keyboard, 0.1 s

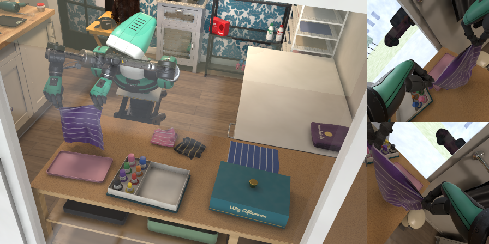R -519 963 1398, 0 100 0, 0 0 -100, 0, tips 17 43 125, 25 49 125, 8 51 126, -10 43 56, -22 42 51. L -325 926 1353, 0 100 1, 45 -1 89, 0, tips 13 -45 125, 25 -47 125, 4 -49 126, -10 -43 56, -22 -42 51. Base. Camera 1993, 4 59 81, 100 -7 0

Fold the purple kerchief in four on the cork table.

R> a5 s4 L> a5 s4
